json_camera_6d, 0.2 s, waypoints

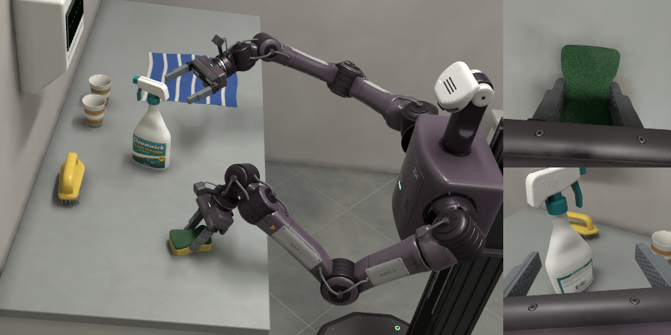R -197 -219 1926, -82 47 -33, -57 -57 59, 110. L -147 174 1722, -60 72 35, -34 -63 70, 48. Camera 1249, 13 -77 -62
{"right": {"position": [-0.197, -0.219, 1.926], "rotation": [-0.087, -0.675, -0.733, -0.569, -0.570, 0.593], "gripper": 0.110}, "left": {"position": [-0.147, 0.174, 1.722], "rotation": [-0.721, -0.305, -0.622, -0.341, -0.625, 0.702], "gripper": 0.048}}

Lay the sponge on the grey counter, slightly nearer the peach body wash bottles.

{"right": {"position": [-0.197, -0.220, 1.928], "rotation": [-0.087, -0.675, -0.732, -0.568, -0.570, 0.593], "gripper": 0.110}, "left": {"position": [-0.104, 0.198, 1.652], "rotation": [-0.717, -0.304, -0.627, -0.347, -0.624, 0.700], "gripper": 0.047}}
